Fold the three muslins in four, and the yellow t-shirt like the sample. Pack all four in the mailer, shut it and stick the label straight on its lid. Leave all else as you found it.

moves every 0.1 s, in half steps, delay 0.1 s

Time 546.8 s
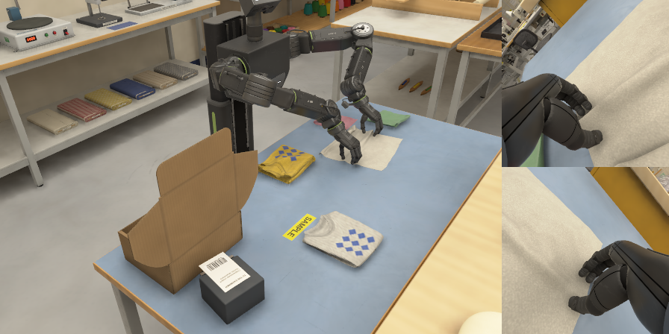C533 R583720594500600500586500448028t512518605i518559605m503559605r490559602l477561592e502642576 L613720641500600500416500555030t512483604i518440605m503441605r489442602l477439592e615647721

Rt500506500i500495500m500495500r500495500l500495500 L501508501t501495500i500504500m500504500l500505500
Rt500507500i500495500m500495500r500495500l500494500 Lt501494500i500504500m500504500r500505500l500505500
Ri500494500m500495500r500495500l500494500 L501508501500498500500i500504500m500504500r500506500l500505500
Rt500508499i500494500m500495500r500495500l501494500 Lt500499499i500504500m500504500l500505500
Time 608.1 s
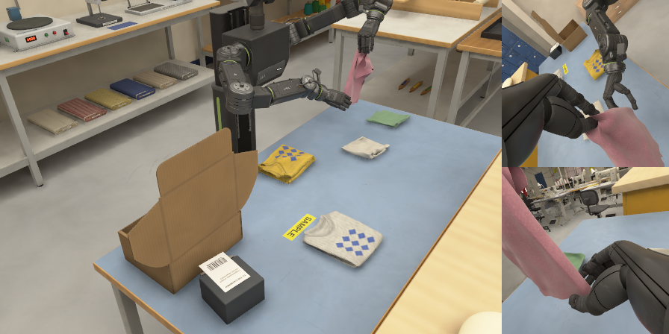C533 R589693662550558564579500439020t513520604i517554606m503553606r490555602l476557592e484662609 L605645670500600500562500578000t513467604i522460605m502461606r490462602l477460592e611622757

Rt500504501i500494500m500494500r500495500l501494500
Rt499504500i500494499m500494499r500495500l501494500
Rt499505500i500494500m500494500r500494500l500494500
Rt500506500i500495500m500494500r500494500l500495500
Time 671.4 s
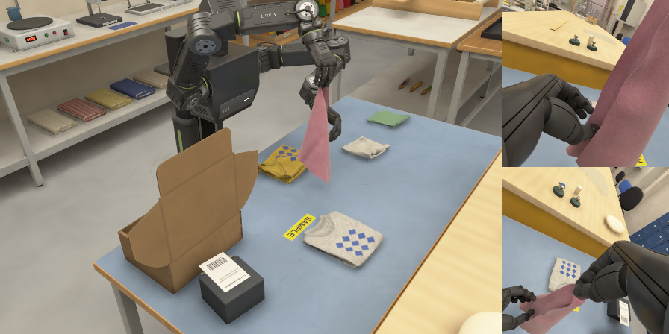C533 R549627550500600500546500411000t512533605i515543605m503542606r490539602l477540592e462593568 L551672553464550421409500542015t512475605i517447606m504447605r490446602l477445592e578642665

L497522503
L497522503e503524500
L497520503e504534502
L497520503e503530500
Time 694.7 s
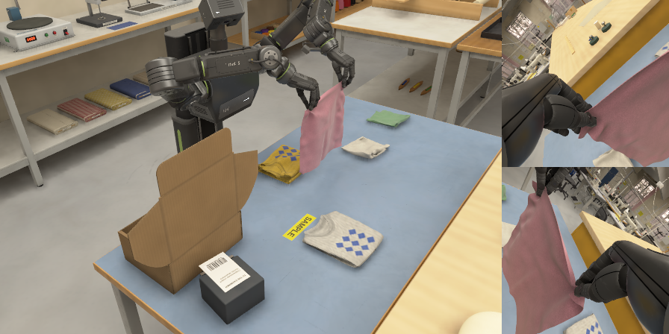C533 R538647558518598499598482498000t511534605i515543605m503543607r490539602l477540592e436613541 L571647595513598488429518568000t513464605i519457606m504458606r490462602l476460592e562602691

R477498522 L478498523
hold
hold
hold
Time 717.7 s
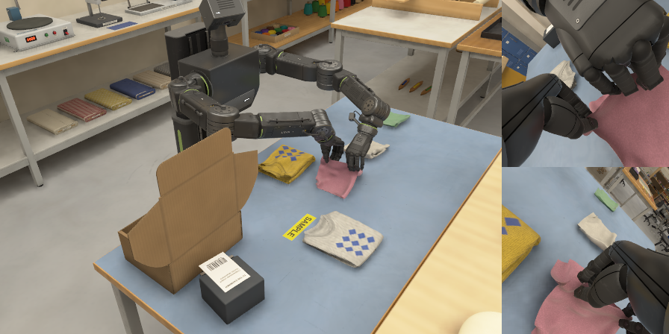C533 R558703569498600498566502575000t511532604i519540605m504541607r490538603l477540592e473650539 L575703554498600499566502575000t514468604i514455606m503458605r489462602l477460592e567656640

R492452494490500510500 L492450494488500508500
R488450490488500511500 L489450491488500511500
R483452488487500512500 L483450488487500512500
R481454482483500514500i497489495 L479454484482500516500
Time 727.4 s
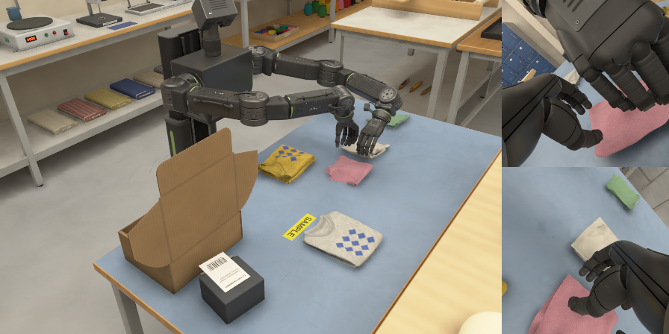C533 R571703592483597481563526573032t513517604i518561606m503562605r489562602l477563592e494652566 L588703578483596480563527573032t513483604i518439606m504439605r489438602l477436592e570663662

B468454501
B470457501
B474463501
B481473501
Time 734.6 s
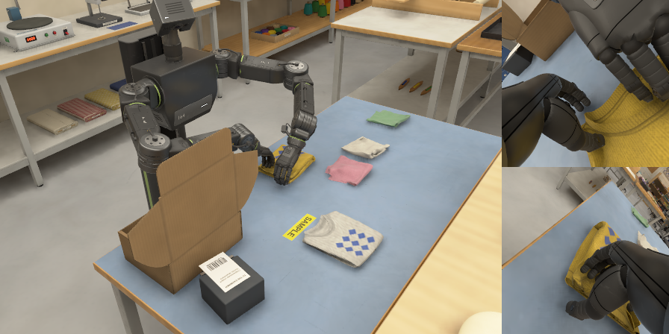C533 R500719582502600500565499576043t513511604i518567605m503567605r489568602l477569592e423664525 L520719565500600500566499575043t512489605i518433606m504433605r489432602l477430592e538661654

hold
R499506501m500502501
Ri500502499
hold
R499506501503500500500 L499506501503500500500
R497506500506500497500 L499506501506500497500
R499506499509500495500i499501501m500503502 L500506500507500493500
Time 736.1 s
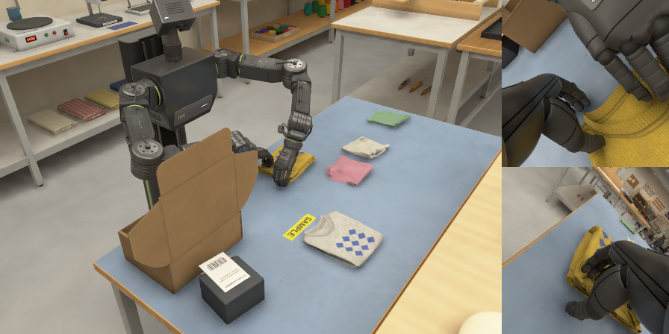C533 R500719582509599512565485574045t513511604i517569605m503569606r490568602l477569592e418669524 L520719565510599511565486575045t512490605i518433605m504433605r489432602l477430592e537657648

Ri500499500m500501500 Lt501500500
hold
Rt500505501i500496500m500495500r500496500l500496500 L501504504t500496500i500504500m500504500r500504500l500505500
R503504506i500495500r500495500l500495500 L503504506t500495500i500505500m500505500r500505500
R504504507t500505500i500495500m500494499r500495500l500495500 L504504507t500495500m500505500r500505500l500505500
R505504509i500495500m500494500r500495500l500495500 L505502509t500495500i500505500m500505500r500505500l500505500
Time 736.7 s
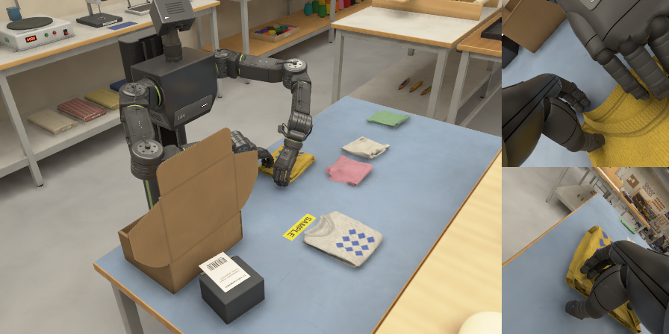C533 R500719582509599512565485574042t513511605i518565605m504566606r490565602l477566592e418669524 L520719565509599511565486575040t513488605i518434605m504436605r489435602l477434592e537657648

R505504509t500505500i500495500m500494500r500495500l500495500 L505502509i500505500m500505500r500505500l500505500
R505502509t500505500i500495500m500495500r500495500l500495500 L505502509t500495500i500505500m500505500r500505500l500505500
R504502507t500505500i500495500m500494500r500495500l500495500 L504500507t500495500i500505500m500505500r500504500l500505500
R504502507t500505500i500495500m500495500r500495500l500495500 L504500507t500496500i500505500m500505500r500504500l500505500
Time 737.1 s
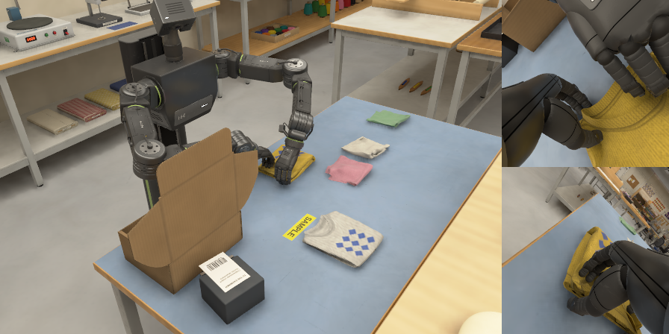C533 R501719583509599512565485574032t513516605i518560605m504560605r490560602l477561592e419669524 L521719566510599511565485575030t513483605i518440605m504441605r489441602l476439592e537657650

R504502507t499505500i500494500m500495500r500495500l500495500 L504500507t500496500i500505500m500505500r500504500l501505500
R504502507t499505500i500494500m500495500r500495500l500495500 L505502509t500495500i500505500m500505500r500504500l501505500
R504502507t500506500i500494500m500495500r500495500l500495500 L505504509t500495500i500505500m500505500r500504500l500505500
R504504507t500506500i500494500m500495500r500495500l500495500 L504504507t500495500i500505500m500505500r500504500l500505500
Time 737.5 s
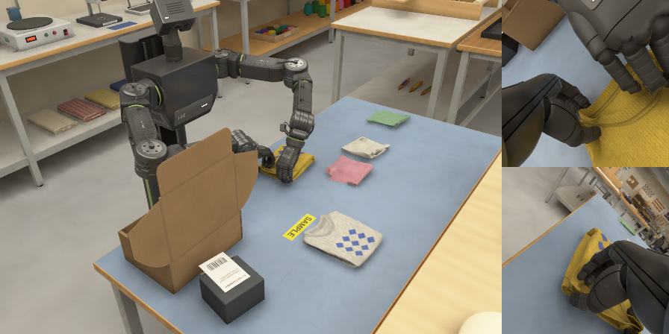C533 R502719584509599512565485574019t512522605i518553606m504554605r489553602l477553592e420669525 L522719567510599511565485575018t513477605i518446605m504448605r489447602l477446592e537657651

R504504507t500507499i500493499m500495500r500494500l500495500 L504504507t500495500i500505500m500506500r500504500l500505500
R504504507t500508499i500493499m500495500r500494500l500495500 L504504507501500501500t500495500i500506500m500506500r500505500l500505500
R504506507i500493499m500495500r500494500l500495500 L504504507t499495500i500506500m500506499r500505500l500505500
Rt501503499i500494499m500495500r500494499l500494500 L503504506t500494500i500506500m500507499r500505500l500505500
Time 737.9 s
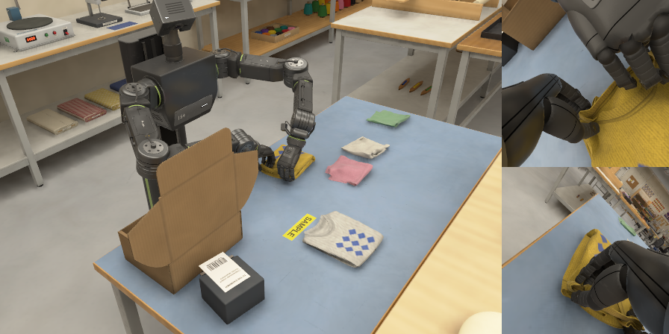C533 R503719585510599512565485574010t512525605i518547606m504549605r489547603l476547592e421669525 L523719568510599511565485575008t513473605i518452606m504453606r489452602l477453592e538657651

Ri500494499m500497500r500493499l500494500 Lt500493500i500507499m500507499r500505500l500505500
Ri500494498m500501500 Lt500497499i500508498m500507499r500505500l500505500
Rt501507498i500498499m500499499l501499500 Lt501488496i499508497m500505497r500506500
Rt502516496i499494498m500496499 Lt502477491i498512495m500508495
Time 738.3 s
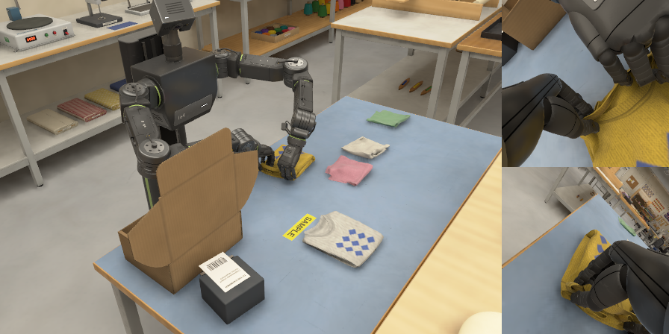C533 R503719586510599512565485574008t512524605i518542606m503547605r489540602l476540592e422669525 L523719569509599512565485575003t513472606i518456606m504457607r489458602l476459592e538657652

Rt503524492i498490496m500494498 Lt503469487i498516493m501510494
Rt503527489i498487494m500493497 Li498516493
R500506500
hold
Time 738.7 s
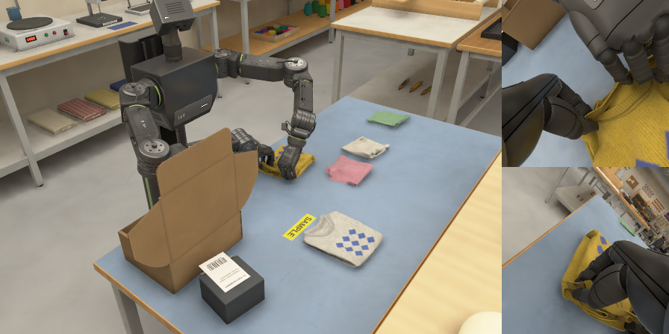C533 R503719586510599512565485574002t512529604i518543606m503546605r489539602l477541592e422669525 L523719569510599512565485575001t513470605i517457606m507457606r489462602l477461592e538657652

L500506503
Rl500499500
Rm501493497
hold
R501502501 L501502504
R500496503 L501496504
R500490503 L501490504
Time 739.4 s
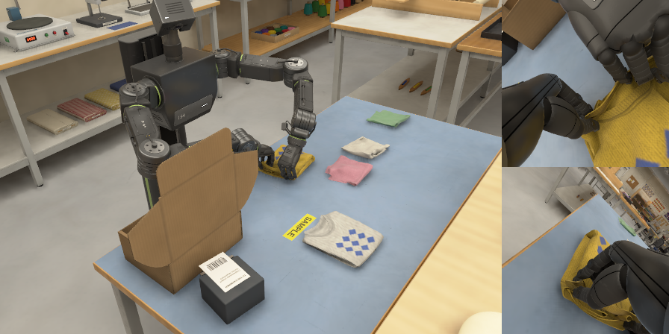C533 R503718586509599512565485574002t513530604i521543606m503546605r489539602l477540592e422669525 L524719569510599512565485575001t514470605i518457606m507457607r489462602l477461592e538657652

R501484504 L501482504
R501476504499500499500 L503474506499500499500
R503472506 L503470506
R501470504 L501468504
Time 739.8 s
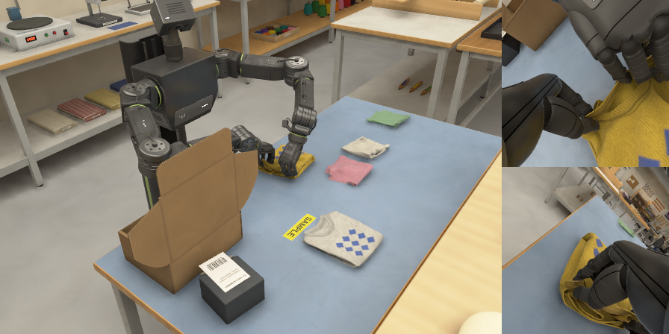C533 R504715586510599512565485574001t513531604i521543606m503546605r489539602l477540592e422668525 L524716569510599512565485575001t514470605i518457606m507457607r489462602l477461592e538656653

R503470506 L500468506
R501470504 L500470506
R501472504 L501472504
R501476504500498500500 L503476503
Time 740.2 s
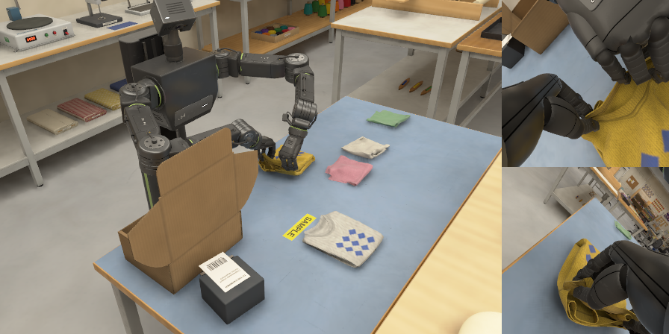C533 R504711587510599511565485574001t513531604i521543606m503546605r489539602l477540592e423666525 L525711570510599511565485575001t514470605i518457606m507457607r489462602l477461592e539654654

R501482504 L501482504
L500488503
hold
R499498501
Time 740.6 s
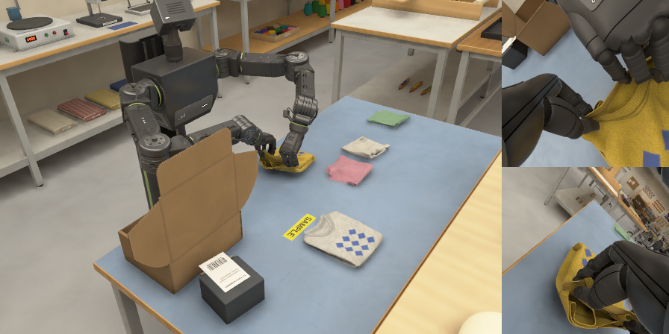C533 R505707587510599511565485575001t512531604i521543606m503546605r489539602l477540592e424664525 L525707571510599511565485575001t514470605i518457606m507457607r489462602l477461592e539652655

hold
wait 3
R501492504 L501492504
R504482507 L504484507
R508472512497500500500 L508472512499500501500e502486511
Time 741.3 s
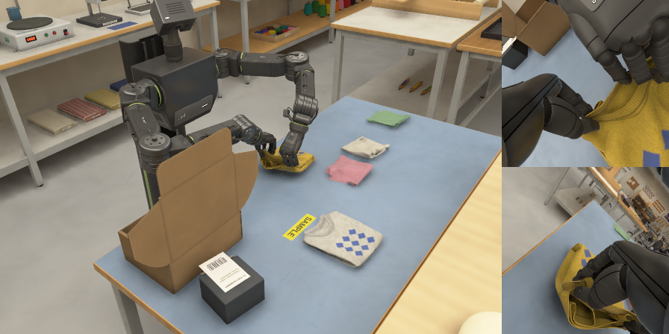C533 R505707587510599512565485575001t512531604i521543606m503546605r489539602l477540592e424664525 L525707571510599512565485575001t514470605i518457606m507457607r489462602l477461592e539652655

R512464516 L511466515e502482514
R515458519497500503500 L514458517497500503500
R518456519497502503500 L516456520497500503500
R518452519497502503500e531462512 L518452519497500503500
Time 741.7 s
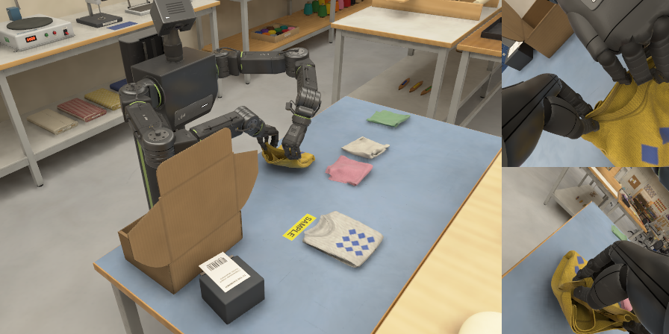C533 R507700590509599510565487575001t512531604i521543606m503546605r489539602l477540592e427661526 L528700573509599510565487575001t514470605i518457606m507457607r489462602l477461592e539649658

R519452520496500501500e533460515 L519452520497500503500
R519452523496500504500e535468517 L519452520497500503500
R521454522496500504500e536472521 L521452522496500504500
R522454523496500504500 L522454523496500504500
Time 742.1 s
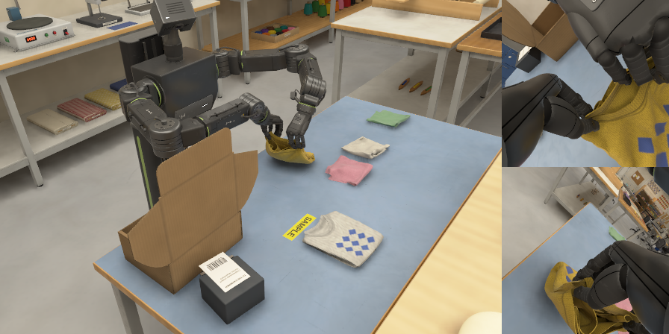C533 R511692593506600508565490575001t512531603i521543606m503546605r489539602l477540592e433654529 L531692577507599508565489575001t514470605i518457606m507457607r489462602l477461592e540647662

R523456525494500503500 L523456525496500504500
R523454525494500503500 L522456523496500504500
R521452522494500503500 L522454521496500504500
R515450513 L515450513496500504500
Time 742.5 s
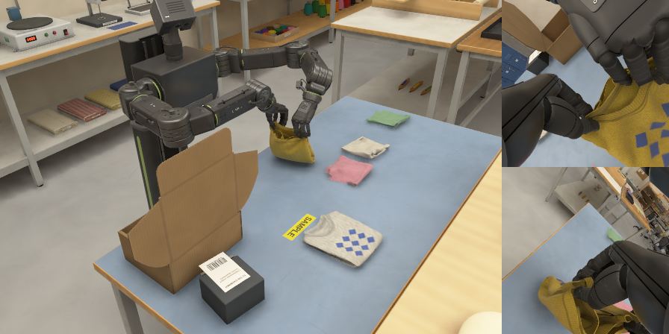C533 R516684597504600504566494575001t512531603i521543606m503546605r489539602l477540592e440649533 L536684581504600505565494575001t514470605i518457606m507457607r489462602l477461592e541644667

R508448506497500503500 L508446506496500504500e496476501
R503446500497500503500e511466515 L503444500e493468496
R500444497497500503500 L500446497497500503500e492464494
R499448496496500501500 L499448496
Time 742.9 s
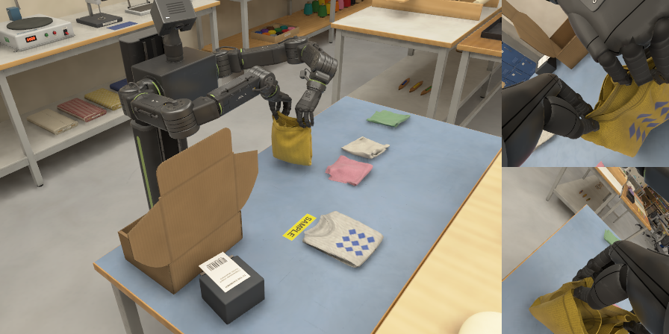C533 R518674598502600502566497575001t512531603i521543606m503546605r489539602l477540592e443643536 L538675582502600502566497575001t514470605i518457606m507457607r489462602l477461592e540641668

R497452494496500501500 L497454494497500503500
R496462493 L496462493e492476491
R496470493499500501500 L495470494e492476494
R496482496 L496482496
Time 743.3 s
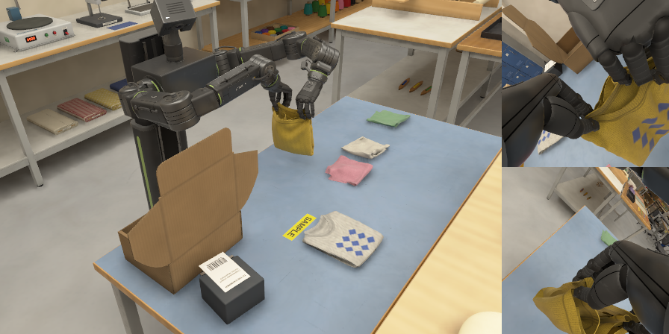C533 R518667598501600500566499575001t512531603i521542606m503546605r489539602l477540592e443638538 L538667581500600501566499576001t514470605i518457606m507457607r489462602l477461592e539636667

L496490498
hold
hold
hold
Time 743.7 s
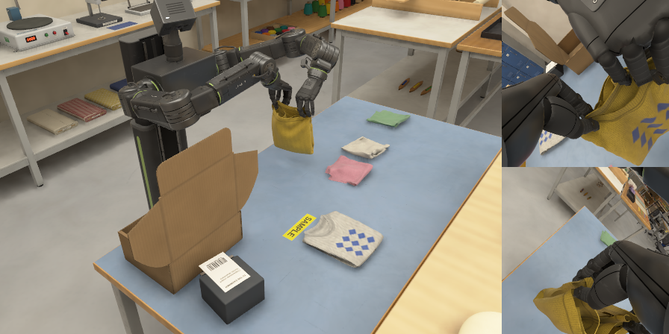C533 R518665597501600500566500576001t512531603i521542606m503546605r489539602l477540592e443637538 L538665580500600501566499575001t514470605i518457606m507457607r489462602l477461592e538634667

hold
hold
hold
hold
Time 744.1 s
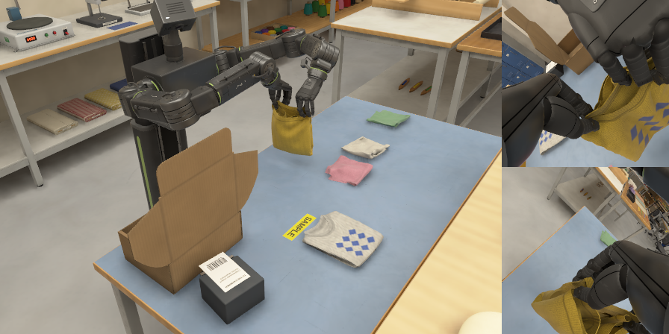C533 R518665597501600500566500576001t512531603i521542606m503546605r489539602l477540592e443637538 L538665580500600501566499576001t514470605i518457606m507457607r489462602l477461592e538634667

hold
hold
hold
hold
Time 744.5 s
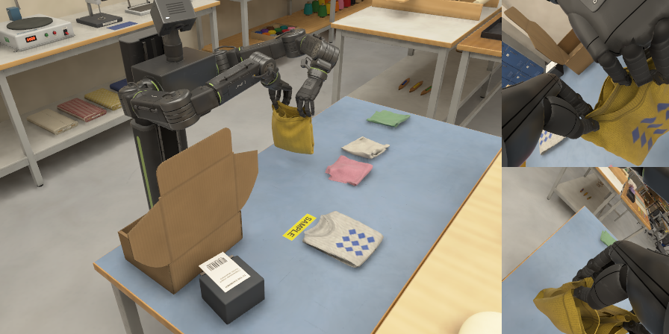C533 R518665597501600500566500576001t512531603i521542606m503546605r489539602l477540592e443637538 L538665580500600501566499576001t514470605i518457606m507457607r489462602l477461592e538634667

hold
R493488498 L493488498497500497500
R487476495 L487476495496500496500
R482460490 L480462491493500493500
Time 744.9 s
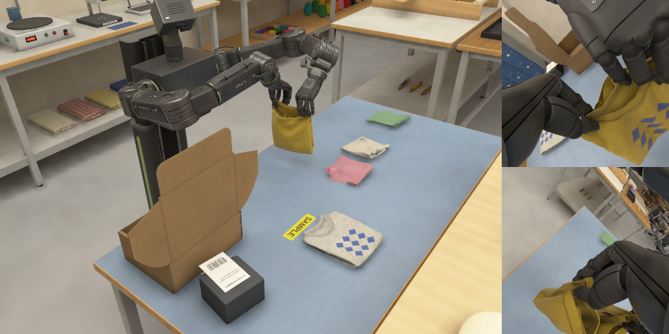C533 R517664597501600500566500575001t512531603i521542606m503546605r489539602l477540592e443637538 L537664580501600500566499576001t514470605i518457606m507457607r489462602l477461592e538633667

R476452486 L475452488492500491500
R474442484 L472442485490500490500
R472438482e479462498 L471436483488500490500e488466493
R472438482500500503500e476452501 L472436485489500491500m497510495
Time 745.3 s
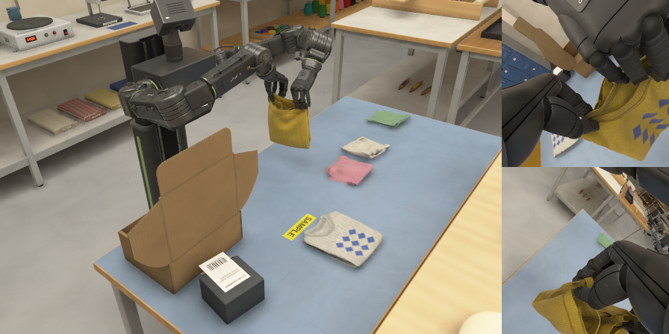C533 R514655594501600500566499576001t512531603i521542606m503546605r489539602l477540592e441634537 L534656577507600495566500576001t514470605i518457606m507457607r489462602l477461592e537630667

R475442485e476456501 L474442486490500490500
R478452488e482468501 L476452489492500491500
R483464491e484476501 L482464492495500494500
R489478494 L490478495
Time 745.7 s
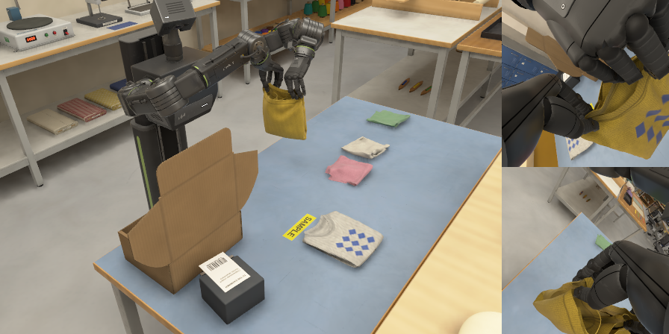C533 R510646591500600500566500575001t512531603i521542606m503546605r489539602l477540592e436626537 L530646575512599489565500576001t514470605i518457606m506457607r489462602l477461592e535624666

L494490497499500499500
L497496500
hold
hold
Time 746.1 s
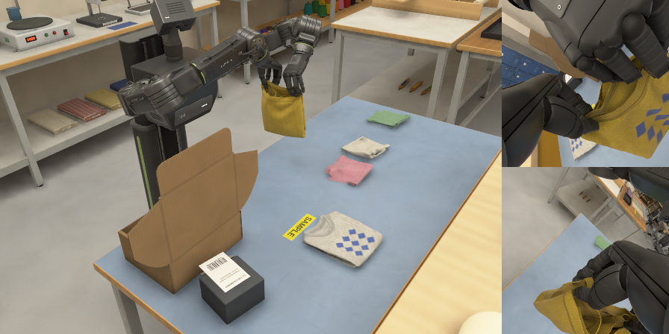C533 R509644591500600500566500575001t512531603i521542606m503546605r489539602l477540592e435624537 L529644574513598488565500576001t514470605i518457606m506457607r489462602l477461592e534622665

hold
B500497500
B500489500
B500479500
